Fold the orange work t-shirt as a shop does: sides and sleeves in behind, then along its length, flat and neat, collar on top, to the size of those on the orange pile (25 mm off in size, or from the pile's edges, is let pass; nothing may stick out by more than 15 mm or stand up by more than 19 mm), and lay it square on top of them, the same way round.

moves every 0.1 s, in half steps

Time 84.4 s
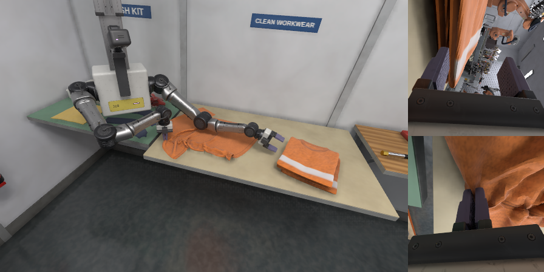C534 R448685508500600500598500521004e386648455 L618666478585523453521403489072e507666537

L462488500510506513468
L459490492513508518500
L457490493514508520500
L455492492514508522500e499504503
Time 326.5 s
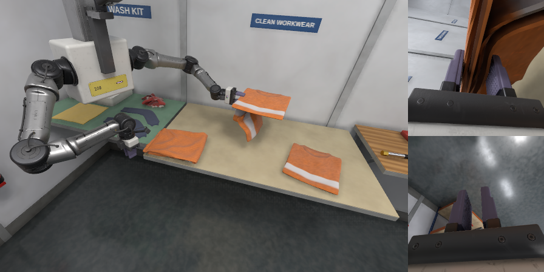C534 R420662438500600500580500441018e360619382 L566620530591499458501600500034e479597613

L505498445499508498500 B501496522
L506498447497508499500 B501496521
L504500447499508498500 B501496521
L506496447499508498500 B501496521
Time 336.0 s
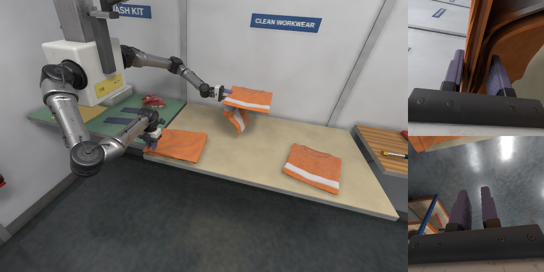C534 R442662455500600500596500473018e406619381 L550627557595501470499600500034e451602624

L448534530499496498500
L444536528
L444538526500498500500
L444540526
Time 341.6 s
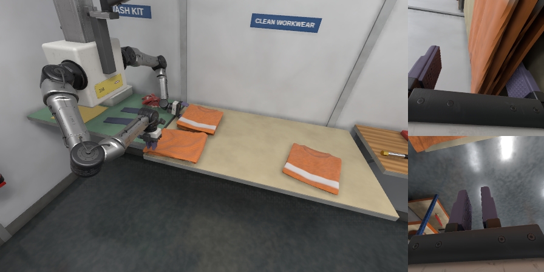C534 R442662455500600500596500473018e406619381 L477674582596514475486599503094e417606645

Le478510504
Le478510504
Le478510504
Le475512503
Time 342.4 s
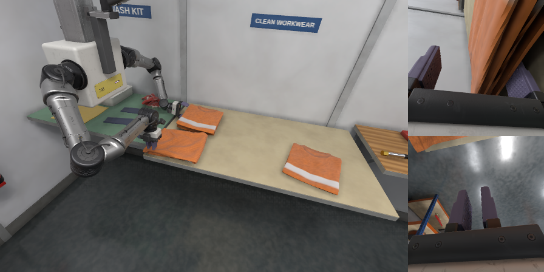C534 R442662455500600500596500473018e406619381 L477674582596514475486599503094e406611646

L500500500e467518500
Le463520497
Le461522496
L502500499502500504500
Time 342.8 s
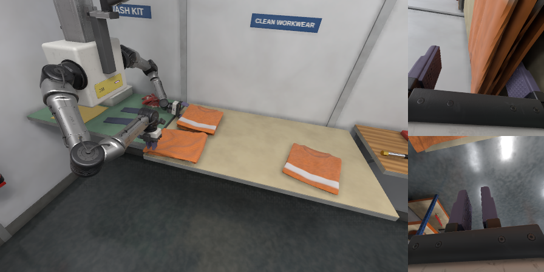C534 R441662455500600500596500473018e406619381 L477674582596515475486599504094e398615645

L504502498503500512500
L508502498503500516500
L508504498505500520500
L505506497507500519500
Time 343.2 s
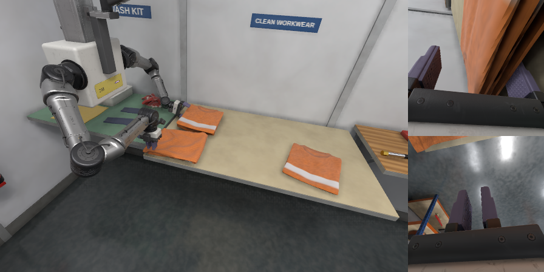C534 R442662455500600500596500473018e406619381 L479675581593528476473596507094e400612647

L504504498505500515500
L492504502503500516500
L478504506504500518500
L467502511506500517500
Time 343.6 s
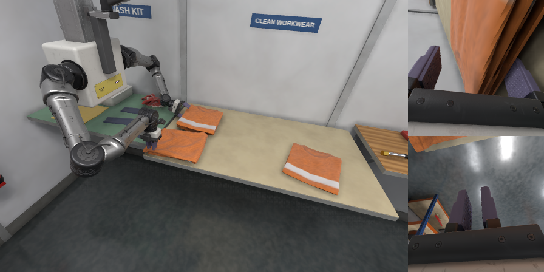C534 R442662455500600500596500473018e406619381 L477675582589538477463592509094e403607648

L465498510506500517500
L475486503503500516500
L489470494502500514500
L497456488505500515500
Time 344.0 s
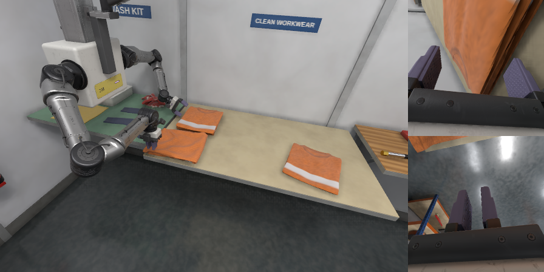C534 R442662455500600500596500473018e406619381 L471671582583551478451586512094e407597650

L497446488506500517500
L496442486506500517500
L496440486504500518500
Re499500498 L495450489503500516500e534428493
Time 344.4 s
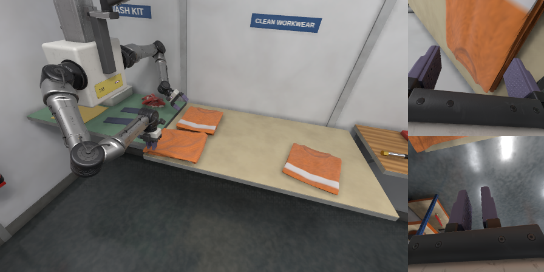C534 R442662455500600500596500473018e406619381 L470658579576562480440578515094e414582650

L498460496505500511500e559414480
L498474492503500507500e572420469
L500488491500500504500e545458477
L500498496e515486493
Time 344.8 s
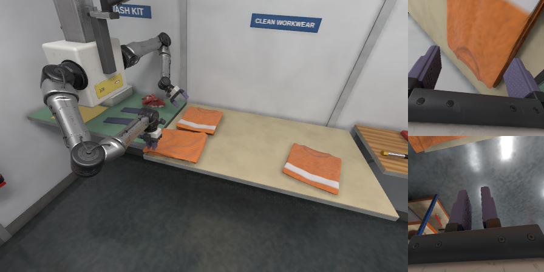C534 R442662455500600500596500473018e406619381 L470654578572567482435575516094e426568646

Le502498499
hold
hold
L502498499497502499500
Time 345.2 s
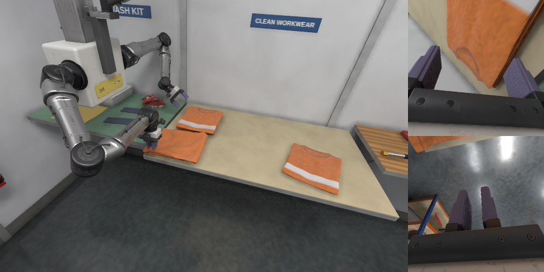C534 R442662455500600500596500473018e406619381 L470654578572566482436575516094e426567645

L503498497495500498500
L508498494491500500500
L511498491487500500500
L514494487481500498500
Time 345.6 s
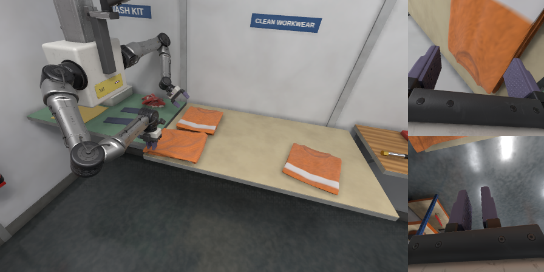C534 R442662455500600500596500473018e406619381 L472653576573564476436576510094e425568646

L515494484479502497500e475520513
L516494482475504498500e475524512
L516492477471504500500e478522510
L517490475471506500500e477526508
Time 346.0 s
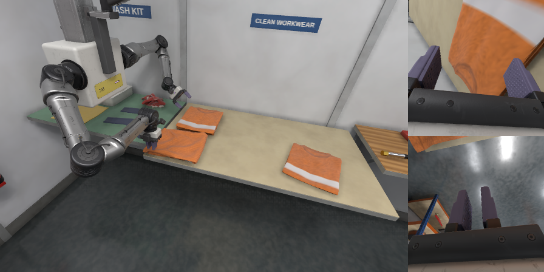C534 R442662455500600500596500473018e406619381 L476651572573557462437578496094e420573648

L516490468470508501500
L516490464466510502500
L515492460465512505500
L514492458466514507500e483552501
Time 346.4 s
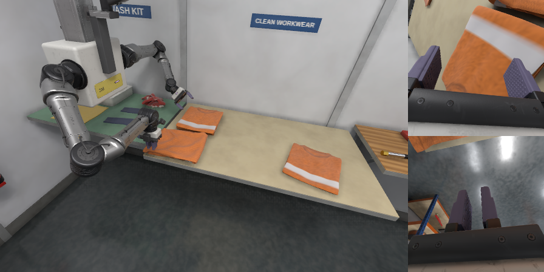C534 R442662455500600500596500473018e406619381 L479650564568547443434573482094e415582650

L511492453467518509500e492552497
L509492447469522510500e498556492
L505496443473526513500e501562488
L503500439474528516500
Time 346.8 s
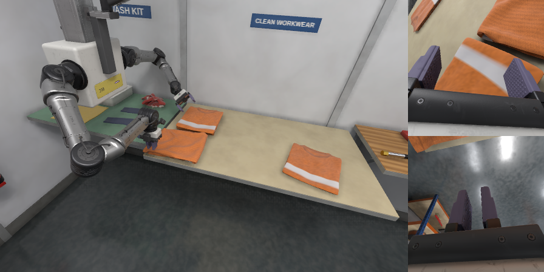C534 R442662455500600500596500473018e406619381 L481648552552537423425562479094e414595649

L502500437480530518500e518564476
L499504436485530520500e526562470
L499506435492532521500e535558466
L496508434499534522500e543554460
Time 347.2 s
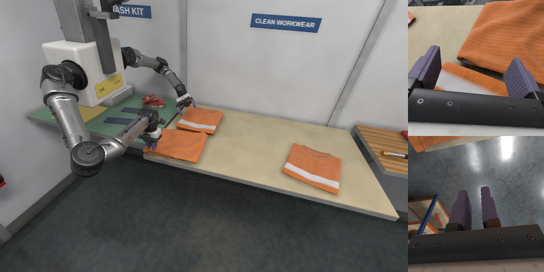C534 R441662455500600500596500473018e406619381 L481649538526535410413548493094e419609643

L498510437506534522500e550546455
L500512438513532523500e554544449
L502512442519530522500
L506512447524528520500
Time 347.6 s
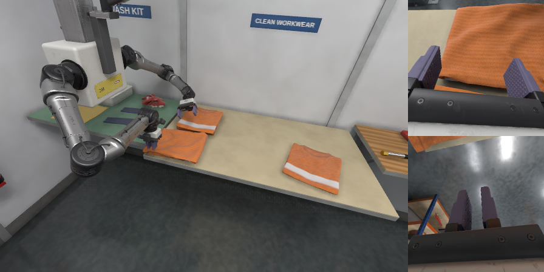C534 R442662455500600500596500473018e406619381 L481652524498547412407532519094e431618632

L511508453532524516500
L516506458537520514500e567508436
L521502464540516510500e565502435
L526500470543510507500e565492435
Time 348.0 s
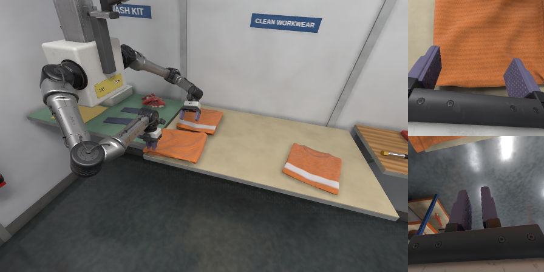C534 R442662455500600500596500473018e406619381 L485653516481568429409514539094e446620618

L531494477546506503500
L534486482545502502500
L537480485545498497500
L537476490543496493500
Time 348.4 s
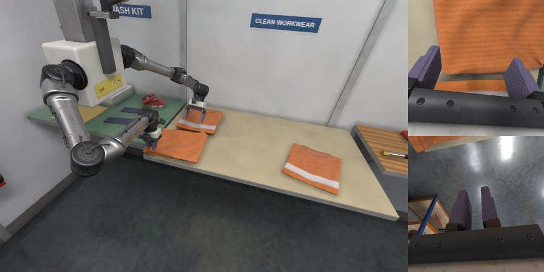C534 R442662455500600500596500473018e406619381 L492651512480586453409501542094e460615604

L538472491541494492500
L537470494537490490500
L534466498534490489500
L530466499532490488500
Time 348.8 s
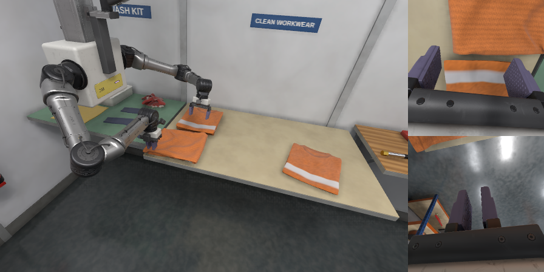C534 R442662455500600500596500473018e406619381 L500643511490598481406497534094e468607594

L528466498527488487500
L523470498522490490500
L518474501518492492500
L513480500514492492500
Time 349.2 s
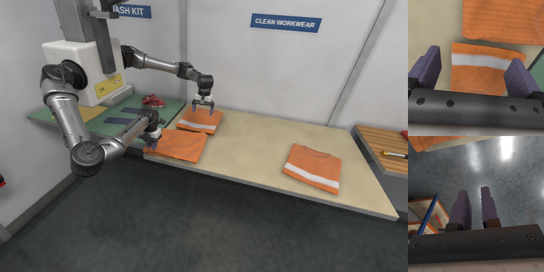C534 R442662455500600500596500473018e406619381 L505637511498600497404499527094e473601587

L509484500510494493500
L504492500
hold
hold
R503500501500500500524 L500502500500500500460
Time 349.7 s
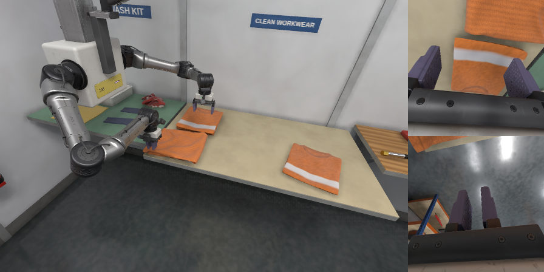C534 R442662455500600500596500473018e406619381 L506635511500600500403500525094e474599585

R521502503 L502512499500500500460
R541502508 L502522499500500500460
R556502512 L504528500
R566504514 L504534500500500500460
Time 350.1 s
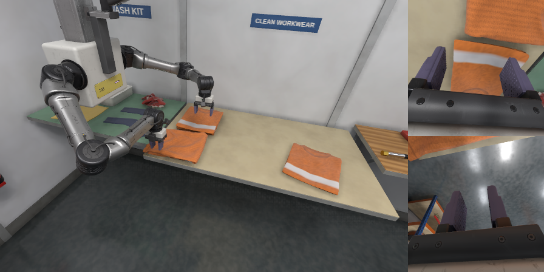C534 R449662456500600500596500473038e411619385 L507639511500600500403500525076e473601585

R577506515 L504540500500500500466
R584506516500498500500 L504544498
R587506517 L505546497
R592504517 L504548500
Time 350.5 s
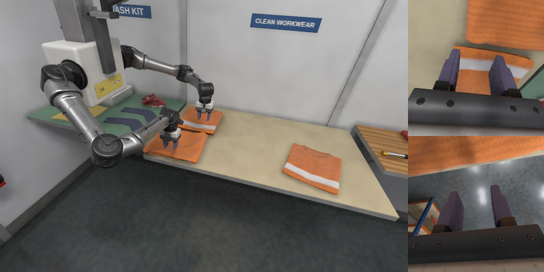C534 R467664460499600500597501474042e420618394 L508649511500600500403500525042e472605584

R594504518 L504548500
R595506520 L504548500
R592506517501498497500 L505546497
R584508516 L505546497
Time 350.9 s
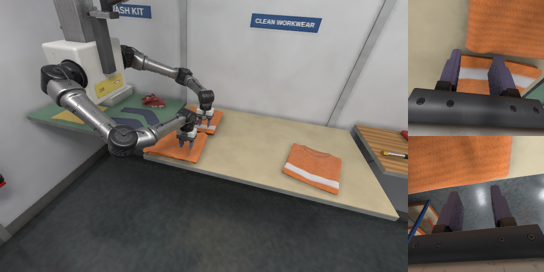C534 R488665464499600500597501475042e430616406 L509659511500600500403500525042e471610583

R569524510 L505554497
R552542507 L506560499
R538548502 L504560498
R529542500 L502548499
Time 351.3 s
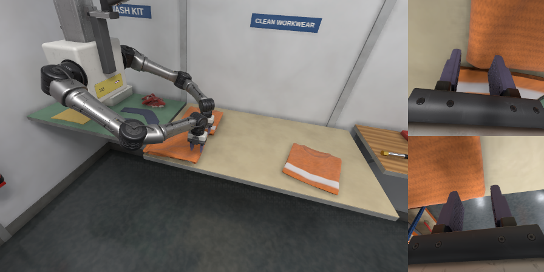C534 R500672466499600500597501475042e435617418 L510672510500600500403500525042e469615580

R518524501 L502528499
L502508499
hold
R499500498
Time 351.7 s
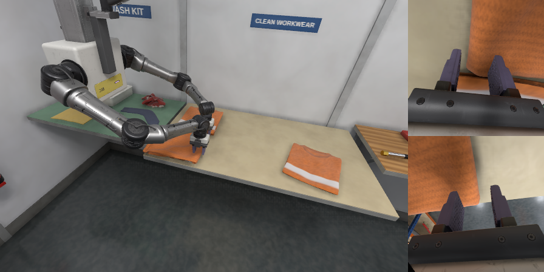C534 R502675466500600500597500475042e436617420 L510675510500600500403500525042e469617579

R499502498 L500500500
R498508501 L500506500
R496514502 L502514499
R495520503 L502522499
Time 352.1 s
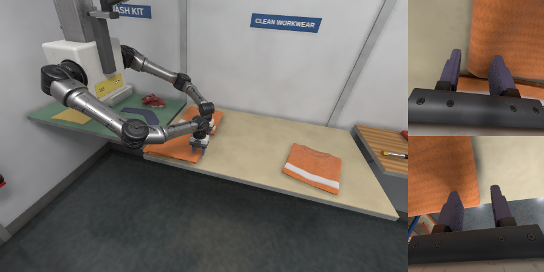C534 R502676466500600500597500475042e435618420 L510676510500600500403500525042e468617579

R496524500 L502526499
R496528500 L501528502
R494530501498500501500 L503528501
R492528502 L503526501
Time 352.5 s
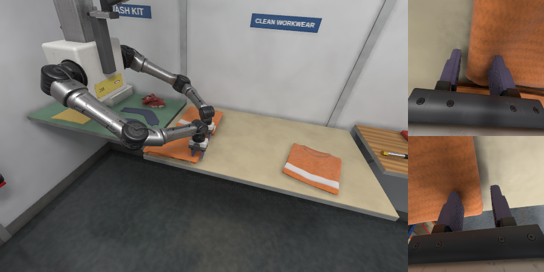C534 R501683466500600500597500475042e434621422 L511683510500600500403500525042e467620577

R494526501 L502524499
R496522502 L502522499
R496518502 L500518500
L501512502
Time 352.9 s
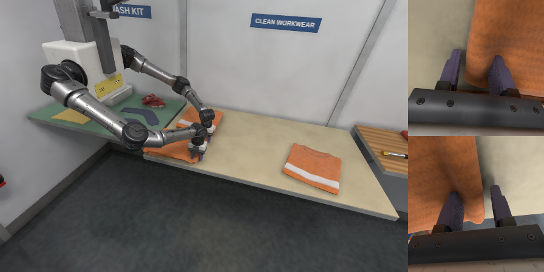C534 R500687467500600500597500475042e433623423 L511687510500600500403500525042e467622576

R498506501
hold
hold
hold
R496504500499500498460 L498506501499502498460
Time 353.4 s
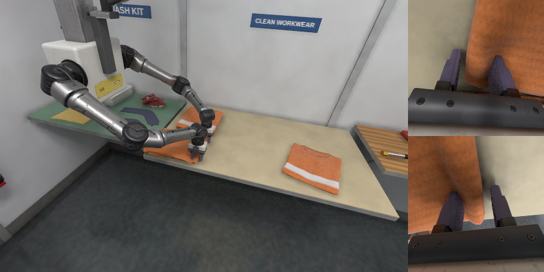C534 R500687467500600500597500475042e433623423 L512687510500600500403500525042e467622575

R497504499499500498460 L498504501499502498460
R497506499500500500460 L496504502500500500460
hold
R500504500500500500468 L501504502501500497490
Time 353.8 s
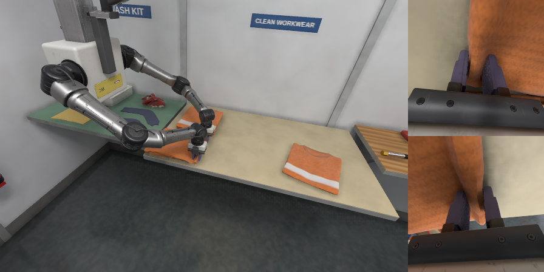C534 R500687467499600500597500475019e433623423 L511687510500600500403500526023e467622576

L501504502501500497490
L501504502500500500490
L499506503500500500490
R496506500 L498504501
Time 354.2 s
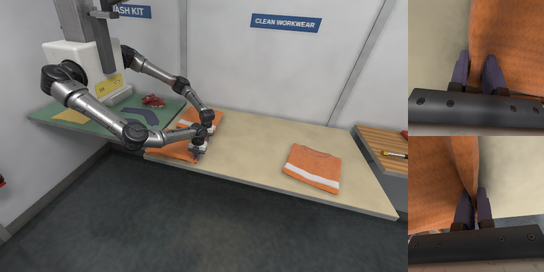C534 R500687467500600500597500475008e433623423 L511687510500600500403500526021e467622576

hold
L499504503500500500492
L499506503500500500493
L497506503500500500495
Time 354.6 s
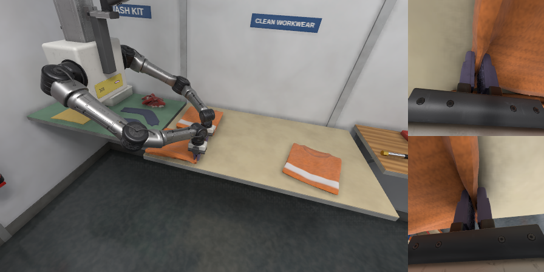C534 R500687467500600500597500475008e433623423 L512687510500600499403500526007e467622576

hold
R496508500
L496508502
hold
R496506500
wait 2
R497490499 L497490503
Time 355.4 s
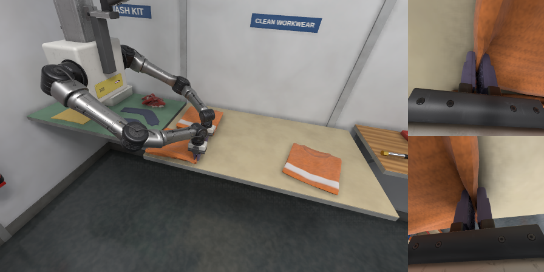C534 R500687467500600500597500475008e433623423 L512687510500600499403500526006e467622576

R499474498 L497474503502498499500
R502462499 L501462502
R506454499 L504456498
R505450497 L504450498501500502500
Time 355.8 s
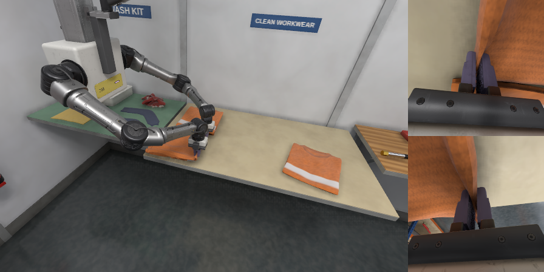C534 R500678467500600500597500475008e434620421 L512678510500600500403500525006e468619578

R505446497501500497500 L502446499
R504444498500500496500 L504444498501500497500
R503440497497500495500 L504440498499500494500
R505436496497500495500 L505436496498500492500
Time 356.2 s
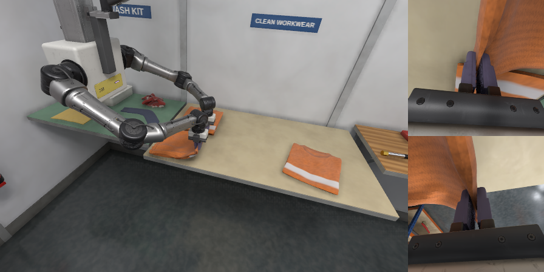C534 R501666466503600499597496475008e435615417 L512665510503600500403503525006e470614580

R505432497499500494500 L505434496497500493500
R506428495498500492500 L506430495497500495500
R506428495497500493500 L506428495499500494500
R505424496497500493500e508462483 L506424495498500492500
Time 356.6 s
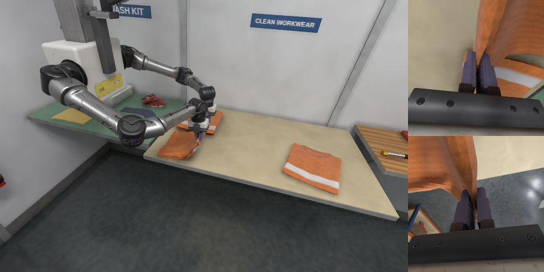C534 R502650465509600497596491475008e437609413 L513650508509600498403509525006e472608582

R505422496498500490500e510458482 L505422496498500490500e512460508
R508420494497498488500 L505420496498498490500
R510420493497496488500 L504418494499496487500
R512418492498494486500 L503418492498494486500
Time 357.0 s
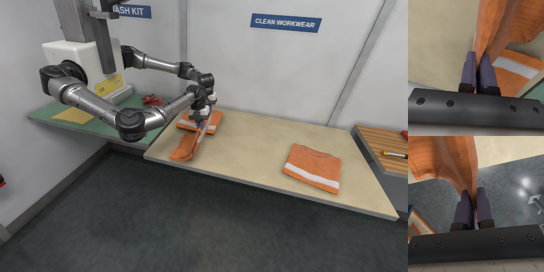C534 R504632464518598496596482477008e438600409 L514632507518598497404518522006e474600583

R515416489497492484500 L502418490497494484500
R515416489497492484500 L502418490497492484500
R517418488497492484500 L502416490497492484500
R518420487496488482500 L503420488497490484500
